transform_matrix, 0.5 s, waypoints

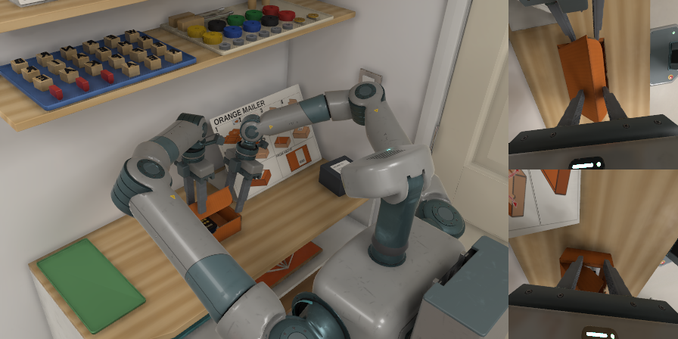R 669 -168 71, 1 30 -95, -100 4 0, 50. L 672 -29 142, 0 0 -100, -100 4 0, 45. Base. Camera -249 641 1055, 59 -57 -57, -69 -72 2
right matrix: -0.037 -0.999 0.015 0.669 -0.954 0.040 0.298 -0.168 -0.298 -0.003 -0.955 0.071; gripper: 0.050
left matrix: -0.037 -0.999 -0.004 0.672 -0.999 0.037 -0.001 -0.029 0.002 0.004 -1.000 0.142; gripper: 0.045
base: 0.000 0.000 0.000

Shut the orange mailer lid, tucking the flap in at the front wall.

right matrix: -0.041 -0.999 0.014 0.669 -0.959 0.043 0.281 -0.169 -0.282 -0.002 -0.960 0.057
left matrix: -0.045 -0.992 0.121 0.669 -0.999 0.045 -0.005 -0.027 -0.001 -0.122 -0.993 0.125; gripper: 0.044
